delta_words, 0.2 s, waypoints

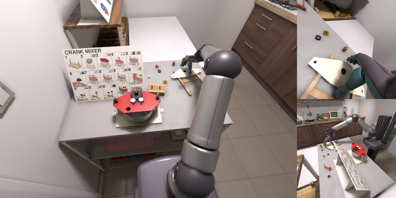R 267 593 735, 0 100 0, -31 0 95, 96, tips 15 -11 123, 21 104 125, 4 105 126, -13 106 122, -28 104 103. Base. Camera 633, 0 78 62, 100 0 0

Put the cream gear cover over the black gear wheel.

R down 18 tipaway 0t500500500i500500500r500501500l500501500 B500500500
